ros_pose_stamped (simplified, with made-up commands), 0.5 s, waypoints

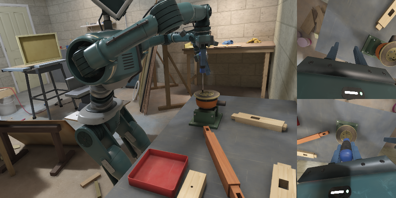R 433 84 1054, 0 0 -100, -19 98 0, 28. L 456 300 958, 31 0 -95, -3 -100 -1, 46. Base. Camera 464 -837 1227, -30 89 -34, 95 28 -10
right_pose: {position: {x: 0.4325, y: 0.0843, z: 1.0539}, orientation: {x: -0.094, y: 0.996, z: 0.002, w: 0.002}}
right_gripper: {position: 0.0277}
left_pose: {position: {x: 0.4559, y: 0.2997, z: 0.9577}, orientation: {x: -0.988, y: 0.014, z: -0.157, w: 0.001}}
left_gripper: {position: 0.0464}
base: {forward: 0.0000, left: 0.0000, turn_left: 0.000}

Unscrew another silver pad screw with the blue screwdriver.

right_pose: {position: {x: 0.4320, y: 0.0859, z: 1.0507}, orientation: {x: 0.424, y: 0.906, z: 0.002, w: 0.000}}
right_gripper: {position: 0.0002}
left_pose: {position: {x: 0.4555, y: 0.2996, z: 0.9575}, orientation: {x: -0.988, y: 0.014, z: -0.157, w: 0.002}}
base: {forward: -0.0001, left: 0.0000, turn_left: 0.000}
